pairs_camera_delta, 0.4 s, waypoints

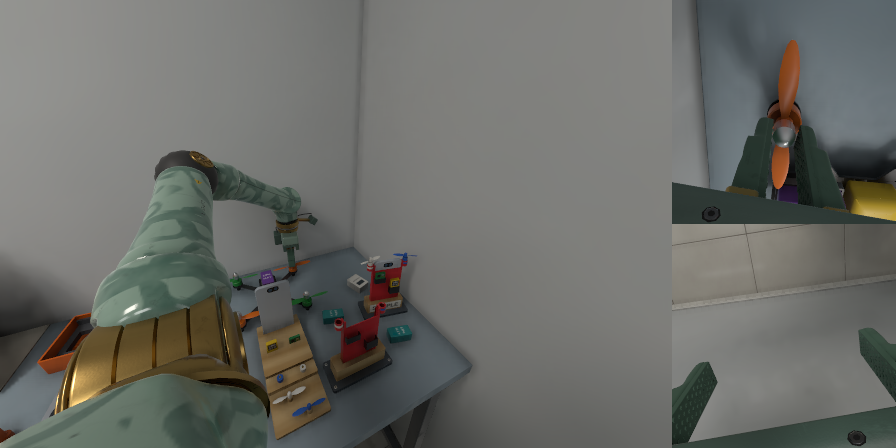R 440 450 -85, 0 90 44, -50 -38 78, 110. L -149 123 749, 0 90 44, 29 42 -86, 18. Base. Head 60 26. Camera 503, 0 -90 -44

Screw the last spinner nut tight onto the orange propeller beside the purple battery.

R: position x=+0 y=-1 z=+0 rotation rx=+0.2 ry=+0.0 rz=+0.2 | L: position x=+1 y=+0 z=+0 rotation rx=+0.0 ry=+38.1 rz=+18.2 grip=-4 | base forward=+0 left=+0 turn_left=+0.0 | head pan=-0.1 tilt=+0.0
